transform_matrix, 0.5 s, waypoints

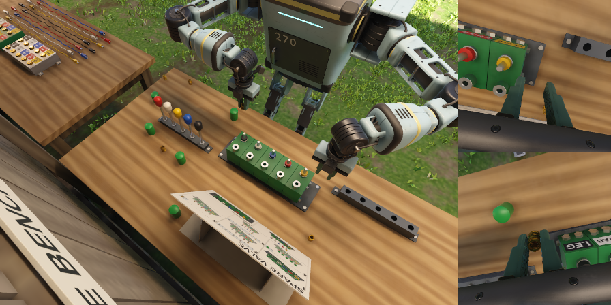R 378 -65 148, -1 0 -100, 2 100 0, 17. L 489 327 171, 0 0 -100, 0 100 0, 28. Base. Camera 953 307 904, -41 -33 -85, -58 81 -3
right matrix: -1.000 0.016 -0.010 0.378 0.016 1.000 0.003 -0.065 0.010 0.003 -1.000 0.148; gripper: 0.017
left matrix: -1.000 -0.001 0.002 0.489 -0.001 1.000 -0.004 0.327 -0.002 -0.004 -1.000 0.171; gripper: 0.028
base: 0.000 0.000 0.000

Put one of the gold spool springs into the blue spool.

right matrix: -1.000 0.015 -0.013 0.378 0.015 1.000 0.008 0.050 0.013 0.008 -1.000 0.189; gripper: 0.000
base: 0.001 0.001 0.000
